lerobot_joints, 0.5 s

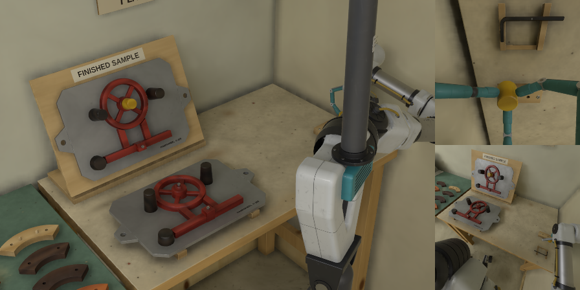R joints 124 130 -109 119 72 -87 -50, 250 -710 41, 28 -11 -95, 76 64 15, 28, tips 0 -21 166, 18 11 167, -17 10 166. Torso joints 334. Base. Camera -320 1039 1141, 44 -71 -55, -86 -51 -2
{"j1.pos": 124.0, "j2.pos": 130.3, "j3.pos": -108.5, "j4.pos": 118.9, "j5.pos": 71.6, "j6.pos": -87.4, "j7.pos": -49.5, "grip.pos": 16, "thumb_x.pos": 0.0, "thumb_y.pos": -20.6, "thumb_z.pos": 166.1, "index_x.pos": 17.9, "index_y.pos": 10.6, "index_z.pos": 167.0, "middle_x.pos": -17.2, "middle_y.pos": 10.0, "middle_z.pos": 166.2, "t1.pos": 334.3, "forward.pos": 0.0, "left.pos": 0.0, "turn_left.pos": 0.0}

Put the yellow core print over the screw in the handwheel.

{"j1.pos": 125.1, "j2.pos": 124.3, "j3.pos": -102.6, "j4.pos": 133.5, "j5.pos": 77.4, "j6.pos": -97.9, "j7.pos": -31.1, "grip.pos": 8, "thumb_x.pos": 0.0, "thumb_y.pos": -16.4, "thumb_z.pos": 164.7, "index_x.pos": 11.4, "index_y.pos": 6.9, "index_z.pos": 163.9, "middle_x.pos": -11.5, "middle_y.pos": 6.7, "middle_z.pos": 163.8, "t1.pos": 334.2, "forward.pos": 0.0, "left.pos": 0.0, "turn_left.pos": 0.0}
